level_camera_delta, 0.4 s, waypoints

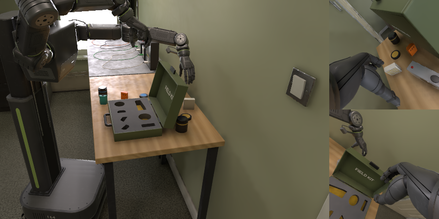R -91 308 1088, 0 100 -1, 98 0 18, 37, tips 13 14 105, 20 63 105, 5 64 105, -9 33 56, -18 33 50. L 125 544 1311, 0 100 0, -32 0 95, 81, tips 13 10 103, 18 -89 104, 3 -90 105, -11 -90 102, -24 -88 86. Base. Camera 1485, 2 49 87, 100 -4 0

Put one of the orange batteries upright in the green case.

R460590580501458500482t501514498i500492499m500491498r500500498l501500498 L501499500
